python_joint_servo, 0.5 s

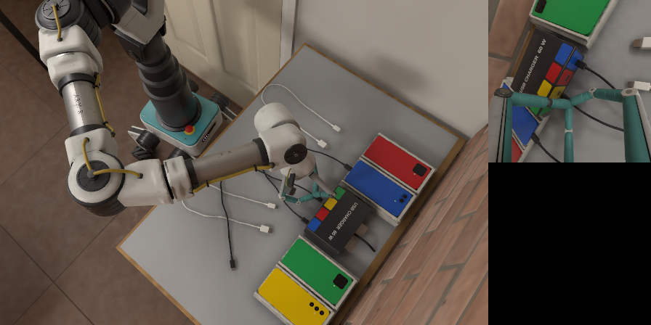R joints 97 45 -96 95 -117 71 65, 696 -188 7, 48 -7 -87, -86 13 -49, 0, tips 0 -2 164, 8 2 166, -7 2 166. Torso joints 264. Camera 718 -478 955, -24 28 -93, 85 52 -6
arm.servo_j([1.687, 0.782, -1.667, 1.664, -2.046, 1.235, 1.136])
arm.gripper.move(0.000)
arm.move_thumb(0.000, -0.002, 0.164)
arm.move_index(0.008, 0.002, 0.166)
arm.move_middle(-0.007, 0.002, 0.166)
torso.move(0.264)

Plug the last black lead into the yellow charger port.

arm.servo_j([1.684, 0.781, -1.666, 1.654, -2.057, 1.223, 1.133])
arm.move_thumb(0.000, -0.004, 0.166)
arm.move_index(0.004, 0.003, 0.166)
arm.move_middle(-0.004, 0.003, 0.167)
